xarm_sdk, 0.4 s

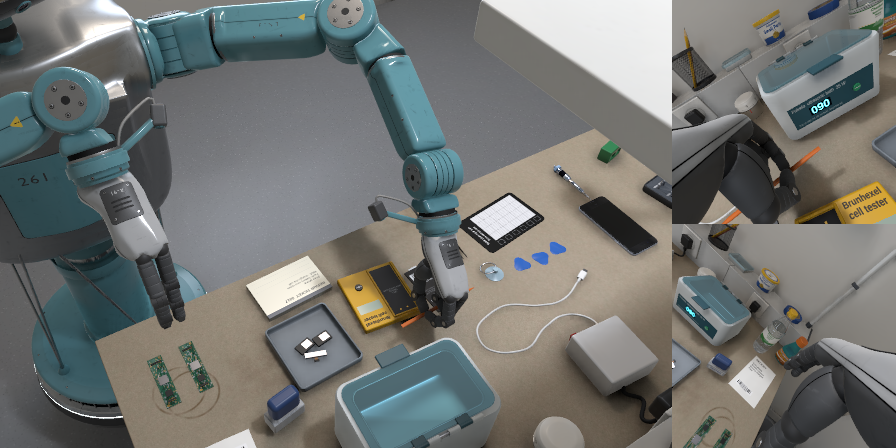R 565 51 254, 0 0 -100, 100 0 0, 96, tips 15 -12 123, 21 106 124, 4 106 125. L 661 405 43, 0 -24 -97, -100 -2 1, 0, tips 18 -38 106, 19 -53 108, 6 -45 63. Camera 1069 -4 846, -59 35 -73, 50 86 1
right.set_servo_cartesian([564.9, 51.0, 253.5, 180.0, 0.0, 90.0])
right.set_gripper_position(850)
right.move_thumb(15.0, -12.0, 123.1)
right.move_index(21.2, 105.6, 124.3)
right.move_middle(4.0, 106.3, 125.3)
left.set_servo_cartesian([661.2, 405.3, 43.2, 179.6, -13.9, -88.7])
left.set_gripper_position(0)
left.move_thumb(18.4, -37.9, 106.5)
left.move_index(19.3, -52.6, 108.0)
left.move_middle(6.4, -45.1, 63.0)

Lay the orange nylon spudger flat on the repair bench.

right.set_servo_cartesian([564.9, 51.0, 253.4, 180.0, 0.0, 90.0])
left.set_servo_cartesian([675.1, 435.2, 4.0, 179.3, -6.7, -89.5])
left.move_thumb(19.4, -55.9, 95.4)
left.move_index(23.3, -33.6, 91.1)
left.move_middle(6.4, -45.1, 63.9)
